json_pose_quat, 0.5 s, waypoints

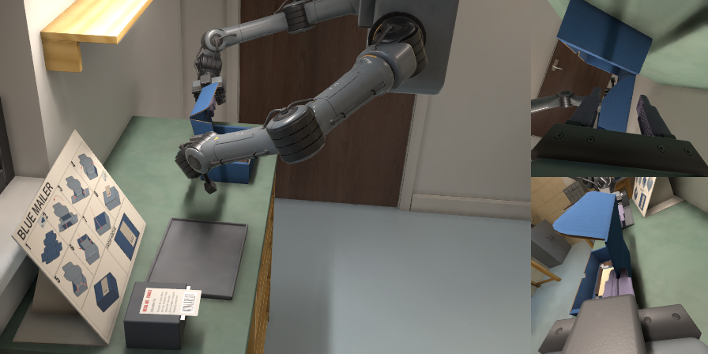R 530 -105 121, -15 94 -32, 97 7 -23, 5. L 504 114 119, 3 -94 -33, 97 10 -21, 60. Base. Camera 223 1694 993, 6 -86 -51, -100 -9 3
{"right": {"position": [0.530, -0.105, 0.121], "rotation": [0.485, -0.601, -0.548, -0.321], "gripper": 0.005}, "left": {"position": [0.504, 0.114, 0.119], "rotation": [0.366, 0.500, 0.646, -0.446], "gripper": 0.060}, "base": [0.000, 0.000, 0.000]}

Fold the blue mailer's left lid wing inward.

{"right": {"rotation": [0.482, -0.606, -0.546, -0.321], "gripper": 0.000}, "left": {"position": [0.407, 0.104, 0.108], "rotation": [0.289, 0.577, 0.690, -0.326], "gripper": 0.032}, "base": [0.000, -0.001, 0.001]}
